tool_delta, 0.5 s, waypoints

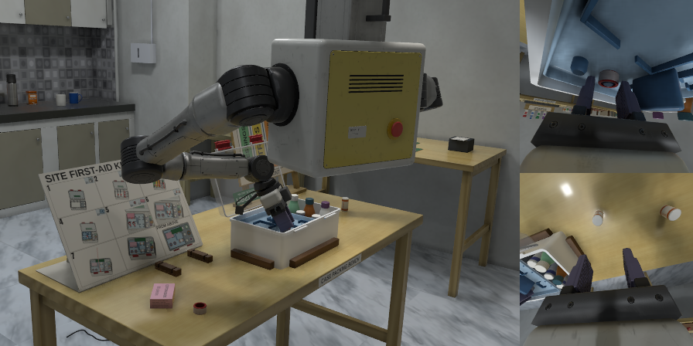R 221 410 1802, 0 100 -1, 72 0 69, 50. L 90 484 1446, 49 87 -6, 13 0 99, 36. Base. Camera 588, 1 23 97, 100 -3 0

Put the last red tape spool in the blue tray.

R500500500 L514441453510500518500 B500500500
